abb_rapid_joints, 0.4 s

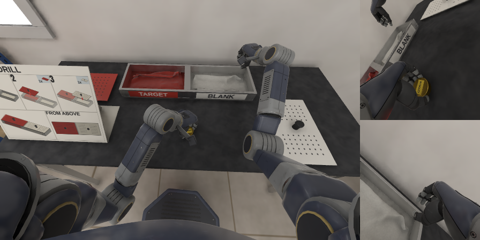R joints 6 50 3 63 17 -58 -25, 739 -234 121, 36 3 -93, 91 22 36, 24, tips 15 27 124, 21 67 125, 4 67 125, -13 67 122, -27 69 109. L joints -12 10 -18 113 9 -86 -6, 400 -2 18, -1 -1 -100, -78 63 0, 45, tips 15 -16 124, 21 -75 125, 4 -76 125, -13 -70 122, -28 -72 109. Torso joints 525. Base. Head 5 57. Camera 103 5 573, 53 5 -84, 9 -100 0
T_ROB_R: MoveAbsJ [6.3,50.4,3.5,62.8,17.0,-58.0,-25.3], vmax, fine, tool0;
T_ROB_R: g_MoveTo 24.4;
T_ROB_R: Set_thumb [15.2,27.3,124.4];
T_ROB_R: Set_index [20.8,66.7,125.3];
T_ROB_R: Set_middle [4.1,66.7,125.2];
T_ROB_R: Set_ring [-12.9,66.7,121.9];
T_ROB_R: Set_little [-27.2,68.6,109.3];
T_ROB_L: MoveAbsJ [-11.9,9.8,-17.6,113.3,8.5,-85.7,-6.2], vmax, fine, tool0;
T_ROB_L: g_MoveTo 44.8;
T_ROB_L: Set_thumb [14.9,-15.7,124.3];
T_ROB_L: Set_index [21.1,-75.3,125.5];
T_ROB_L: Set_middle [3.7,-75.7,125.4];
T_ROB_L: Set_ring [-12.7,-70.0,121.9];
T_ROB_L: Set_little [-27.9,-72.5,109.3];
Set_torso [525.3];
Set_base [0.0,0.0,0.0];
Set_head [5.0,57.4];

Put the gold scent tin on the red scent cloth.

T_ROB_R: g_MoveTo 24.9;
T_ROB_R: Set_thumb [14.8,26.5,124.5];
T_ROB_R: Set_middle [4.1,66.3,125.2];
T_ROB_R: Set_ring [-12.8,66.2,121.9];
T_ROB_R: Set_little [-27.1,68.6,109.3];
T_ROB_L: MoveAbsJ [-12.1,11.6,-17.7,114.3,8.9,-88.4,-5.3], vmax, fine, tool0;
T_ROB_L: g_MoveTo 29.4;
T_ROB_L: Set_thumb [16.0,-33.6,121.3];
T_ROB_L: Set_index [21.0,-62.5,123.6];
T_ROB_L: Set_middle [3.7,-67.9,123.6];
T_ROB_L: Set_ring [-12.7,-67.9,121.9];
T_ROB_L: Set_little [-27.9,-70.4,109.3];
